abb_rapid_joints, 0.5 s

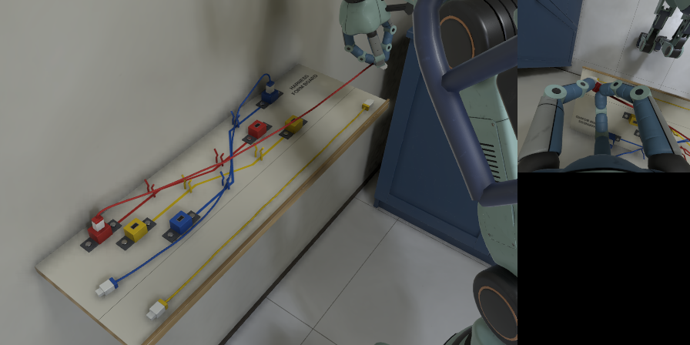R joints 35 15 74 -12 89 -104, 364 -319 147, -28 -19 -94, 29 92 -27, 8, tips 0 -24 148, 7 -2 139, -6 -2 139. Torso joints 112. Base. Camera 65 558 728, 39 -60 -70, -84 -55 0
MoveAbsJ [34.5,14.8,73.6,-11.6,88.9,-104.0], vmax, fine, tool0;
g_MoveTo 8.5;
Set_thumb [0.0,-23.6,147.5];
Set_index [6.5,-2.0,139.1];
Set_middle [-6.1,-1.7,139.3];
Set_torso [112.2];
Set_base [0.0,0.0,0.0];

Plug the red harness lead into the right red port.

MoveAbsJ [35.6,8.5,77.6,-11.1,92.2,-102.3], vmax, fine, tool0;
g_MoveTo 13.5;
Set_thumb [0.0,-22.9,147.7];
Set_index [-9.6,-5.2,128.1];
Set_middle [9.5,-4.8,128.8];
Set_base [0.1,0.1,0.0];
